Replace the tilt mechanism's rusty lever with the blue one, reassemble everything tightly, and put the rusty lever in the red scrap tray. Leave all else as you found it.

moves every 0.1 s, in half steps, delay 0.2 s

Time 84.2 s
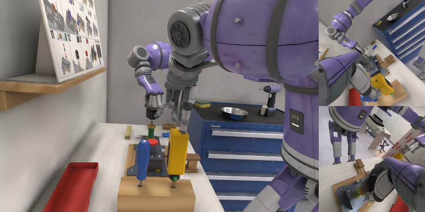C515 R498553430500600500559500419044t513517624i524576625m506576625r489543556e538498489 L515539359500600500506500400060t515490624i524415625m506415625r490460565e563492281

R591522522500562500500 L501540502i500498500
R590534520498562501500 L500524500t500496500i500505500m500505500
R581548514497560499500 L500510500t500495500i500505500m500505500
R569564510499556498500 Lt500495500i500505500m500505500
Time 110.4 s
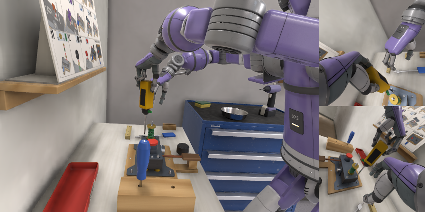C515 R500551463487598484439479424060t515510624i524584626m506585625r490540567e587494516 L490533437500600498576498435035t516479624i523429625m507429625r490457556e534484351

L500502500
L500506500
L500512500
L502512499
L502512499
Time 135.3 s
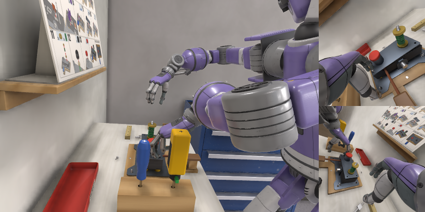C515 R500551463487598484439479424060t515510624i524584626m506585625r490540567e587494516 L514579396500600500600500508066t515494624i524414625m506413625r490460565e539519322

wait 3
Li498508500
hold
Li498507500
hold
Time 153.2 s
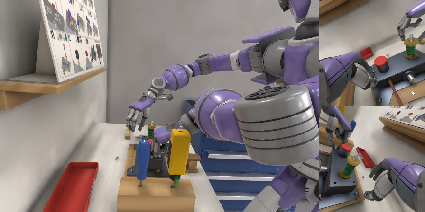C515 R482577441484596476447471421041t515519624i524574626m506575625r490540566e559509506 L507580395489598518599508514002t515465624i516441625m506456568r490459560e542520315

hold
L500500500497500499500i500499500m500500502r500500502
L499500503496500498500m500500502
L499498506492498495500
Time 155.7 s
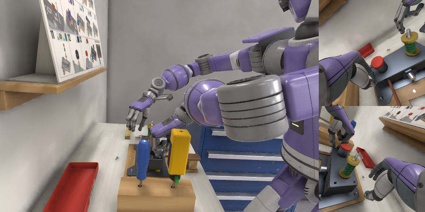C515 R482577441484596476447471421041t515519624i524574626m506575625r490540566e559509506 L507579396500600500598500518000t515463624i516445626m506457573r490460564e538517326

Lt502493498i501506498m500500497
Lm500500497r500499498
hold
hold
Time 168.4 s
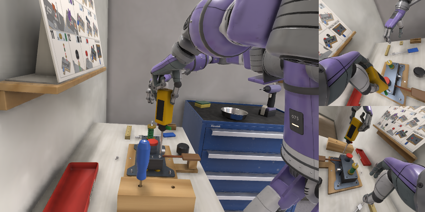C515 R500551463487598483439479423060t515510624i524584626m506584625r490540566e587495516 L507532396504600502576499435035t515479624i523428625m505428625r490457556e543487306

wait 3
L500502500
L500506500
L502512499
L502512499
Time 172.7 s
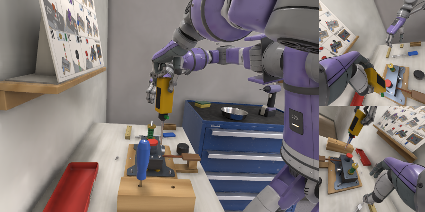C515 R500551463487598483439479423060t515510624i524584626m506584625r490540566e587495516 L507523397503600502576499435033t500476622i525432625m508425626r490457556e543483307

L502498492500504500500
L506496477500510500500
L511496455503516501500e527506454
L517496434503522501500e541512435
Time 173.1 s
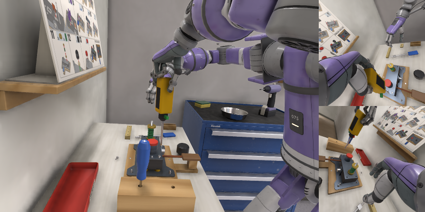C515 R500551463487598483439479423060t515510624i524584626m506584625r490540566e587495516 L507523396503600502576499435032t498476622i525433625m508425626r490457556e543483307

L522494416503530501500e554518425
L525494407503534501500e563524421
L526498404503536501500e568526425
L524500405503536501500
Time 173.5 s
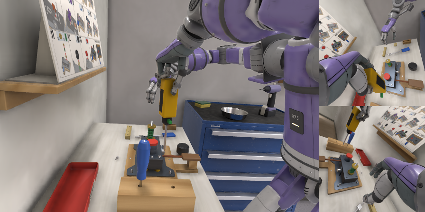C515 R500551463487598483439479423060t515510624i524584626m506584625r490540566e587494516 L511523384503600503565500424032t498476622i525433625m508425626r490457556e551485294

R500500500 L521516419501526502500
L518532436500514500500
L510532460
L506522480
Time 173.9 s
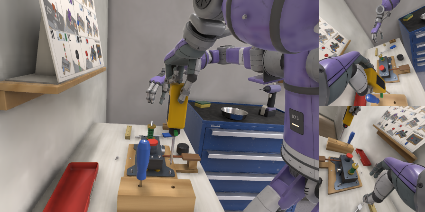C515 R500551463487598483439479423060t515510624i524584626m506584625r490540566e587494516 L515524365502600504545503411032t498476622i525433625m508425626r490457556e564491281

L502512492
hold
hold
hold
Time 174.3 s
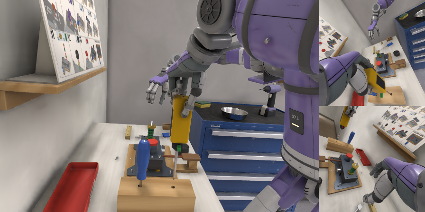C515 R500551463487598483439479423060t515510624i524584626m506584625r490540566e587494516 L517529359503600504543503410032t498476622i525433625m508425626r490457556e569495277

L501506502500498500500
L502516503503496501500
L503528501503494501500
L503534501
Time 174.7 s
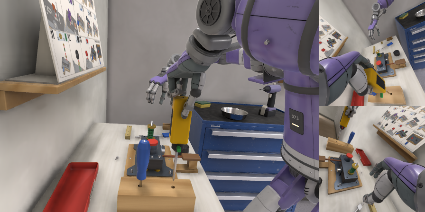C515 R500551463487598483439479423060t515510624i524584626m506584625r490540566e587494516 L517530359503600504544503410032t498476622i525433625m508425626r490457556e569495277

L501542502
L501546502
L500548500e503512498
L500546500
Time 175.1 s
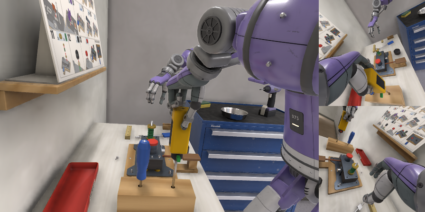C515 R500551463487598483439479423060t515510624i524584626m506584625r490540566e587494516 L517537360502600506546504411032t498476622i524433625m508425626r490457556e571498276

L500536500
L500526500
L500518500
L500516500t510469491i497515495m499518494
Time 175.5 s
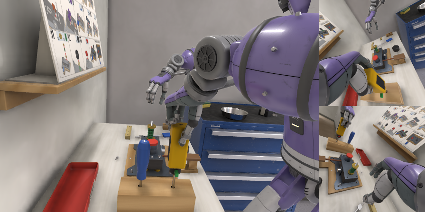C515 R500552463487598483439479423060t515510624i524584626m506584625r490540566e587495516 L517547359503600505546504411032t498476622i524433625m508425626r490457556e571501276

L500510500t503489499i499505499m500506499
Lt500501500i500499500m500499500
Lt501501500
Lt501501500i500498500m499498500
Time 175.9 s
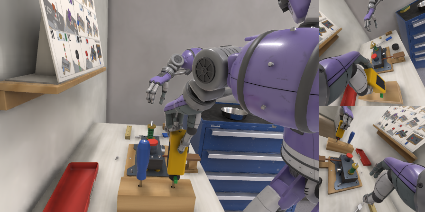C515 R500551463487598483439479423060t515510624i524584626m506584625r490540566e587495516 L517550359503600506546504411033t497477622i524433625m508425626r490457556e571503276

Lt501501500i500498500m499498500
Lt503505500i500494500m499495500r500501501
Lt511511501i500489500m499490499r500501505
Lt513512502i500487500m499489499r500501505
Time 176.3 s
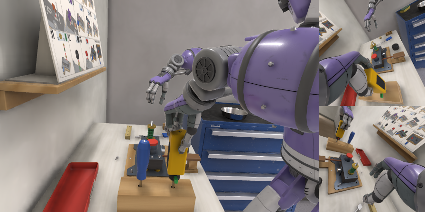C515 R500551463487598483439479423060t515510624i524584626m506584625r490540566e587495516 L517550359502600506546504411038t498480622i524430625m508423626r490457556e571503276

Lt511507502m500494499r500501505
Lt506502501i499496500m499500500r500501505
Lt504500500m500503500r500501504
Lt502502500i500497500m500501500r500501503
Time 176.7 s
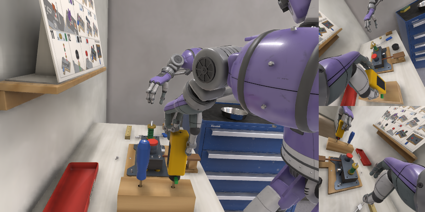C515 R500552463487598483439479423060t515510624i524584626m506584625r490540566e587495516 L517550359502600506546504411062t511491624i524417625m507412625r490458561e571503276

Li500497500m500499500
hold
Lt501501500r500500501
hold
hold
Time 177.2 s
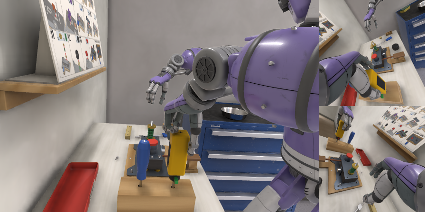C515 R500551463487598483439479423060t515510624i524584626m506584625r490540566e587495516 L517550359502600505546504411065t515493624i524413625m506413625r490460566e571503276

R494508494t500506500i500495500m500495500 L500488500
R489516486i500490500 L500472500
R481524479498498501500i500495500m500495500 L498448501
R476530475t500504500i500495500m500495500 L499432503500496500500
R474534471497496502500t500504500m500495500 L495434515500486500500
R476534470497496502500 L492450529499474498500
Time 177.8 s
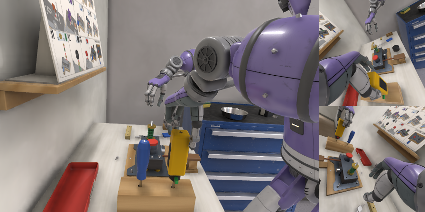C515 R498554460487598483440478423049t515515624i524577626m506579625r490540566e583496516 L517545359502600505546504411065t515493624i524413625m506413625r490460566e571501276

R475534473497496502500t500509499i500494499m500496499r500500499 L488472544496456498500e463468524
R474534471t500501500i500499500m500499500r500499500 L484488553494438499500
R475534473497498502500i500501500r500499500 L483502559496432501500
R477536472497498502500r500500501 L481504562498430501500
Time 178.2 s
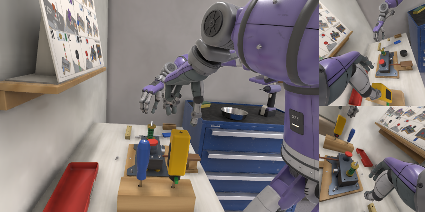C515 R493561454486597480442476422039t515520624i524573625m506574625r490540566e575499514 L516534365502600505562502422065t515493624i524413625m506413625r490460566e566495279

R474534471498496504500m500501500r500501500 L481504562498430501500
R474534471e462516482 L481508562497430499500
R474534471497498502500e464516481 L482514557497430499500
R475532473497498502500 L484524553497432499500
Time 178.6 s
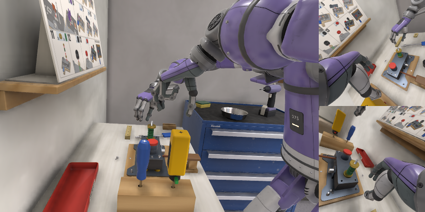C515 R488569448485596478444474421040t515519624i524574626m506574625r490540566e568504511 L512534377500600502592500460065t515493624i524413625m506413625r490460566e552491292

R480528477498498501500 L487548549497442499500e449514602
R486520483498498501500 L487572549498454501500e461532594
R493510490 L489586538498466501500e475546571
L492588529500474500500e486552555
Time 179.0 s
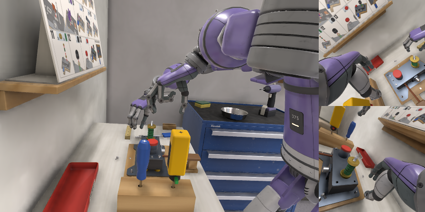C515 R483575443485596476446472421040t515519624i524574626m506575625r490541566e560507507 L509540389501600500600499507065t515493624i524413625m506413625r490460566e539491314

L496568517500482500500e493542533
R500498500 L498540508501490502500e498524518
L499522503
hold
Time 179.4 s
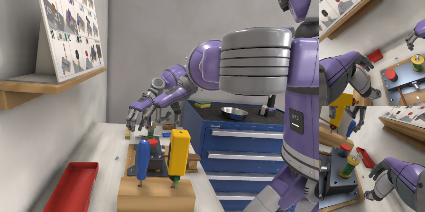C515 R482577441484596476447471421040t515519624i524574626m506575625r490541566e559509506 L507556395500600500596500527065t515493624i524413625m506413625r490460566e535501326

hold
hold
Li500499500m500501500
Lt500505501i498494501m499511498
Lt500511501i495488501m499534480
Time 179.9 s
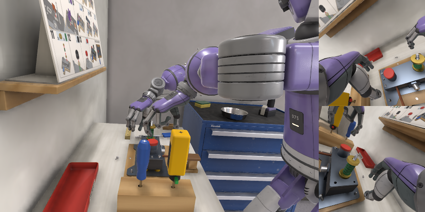C515 R482577441484596476447471421040t515519624i524574626m506575625r490541566e559509506 L507559395500600500596500528065t515493624i524413625m506413625r490460566e535502327

Lt500515499i493485499m500539462
Lt500513498i494489497m501528459
Lm501511474
hold
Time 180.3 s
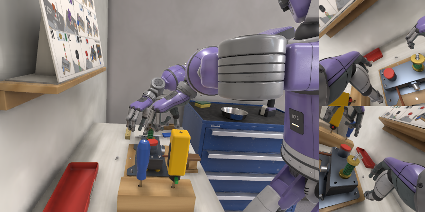C515 R482577441484596476447471421040t515519624i524574626m506575625r490541566e559509506 L507559395500600500596500528067t515506624i518398625m505451596r490460566e535502327

Lm500501494
Lm500500495
hold
L500504500t500489501i499505500
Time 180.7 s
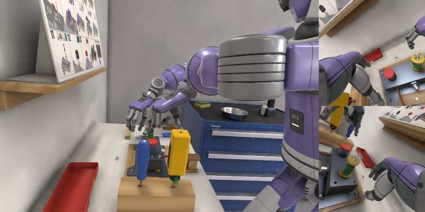C515 R482577441484596476447471421040t515519624i524574626m506575625r490541566e559509506 L507559395500600500596500528069t515512623i516399625m506457577r490460566e535502327

L501510502t500485501i499510500
L501516502t500485498i500509500
L501520502t500488492i500505498
L500522500t501487484i500507490
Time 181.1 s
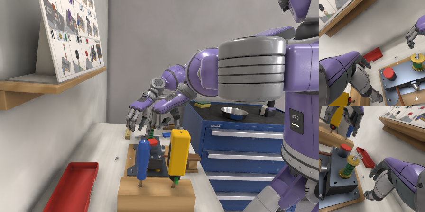C515 R482577441484596476447471421040t515519624i524574626m506575625r490541566e559509506 L507560395500600500596500528052t515500624i515408627m506457574r490460566e535503327

L500522500t501490486i501511483
L499520503t501490490i501510484
L499522503t501489496i501509491
L501522502t501488499i501510498
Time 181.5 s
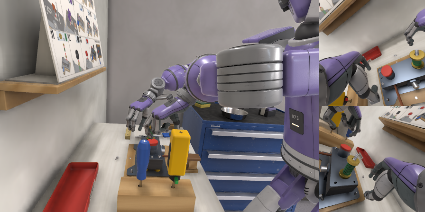C515 R482577441484596476447471421040t515519624i524574626m506575625r490541566e559509506 L507565396500600500596500528030t516484609i516420613m506457574r490460566e535505328

L500522500t501490500i502511500
L500520500t500499500i500502499
L500522500t500496497i501507496m500500498r500500498
L501520502t499505500i500504500m500499500r500500499e499504506
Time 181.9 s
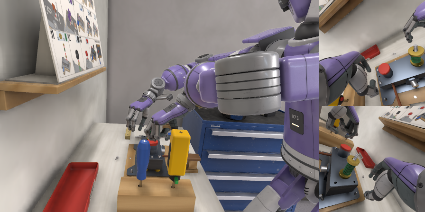C515 R482577441484596476447471421040t515519624i524574626m506575625r490541566e559509506 L507569396500600500596500528011t517471607i517432608m506457574r490460566e535508328

L499518503t500500501r499500500
L498512501t501499501m500500501r500500501
L500506500t501497500
Lt501492496i502510496m500500498r500500499
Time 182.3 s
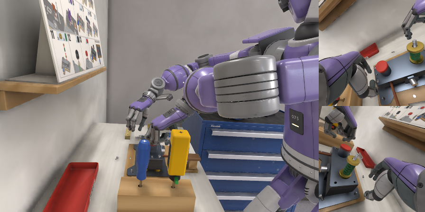C515 R482577441484596476447471421040t515519624i524574626m506575625r490541566e559509506 L507573396500600500596500528011t517473607i518436608m506456574r490460566e535510329

Lt500499500i500501500m500500501r500500501
Lm500500501r500500501
Li499495502r500500501
hold
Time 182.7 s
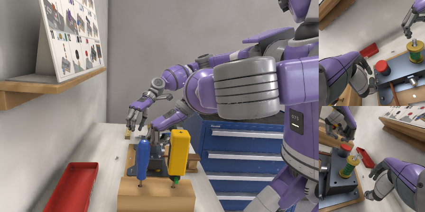C515 R482577441484596476447471421040t515519624i524574626m506575625r490541566e559509506 L507574396500600500596500528004t518468605i518440607m506457574r490460566e536510329

L500504500500496500500
L500508500500492500500
L501514497500486500500
L501520497500478500500
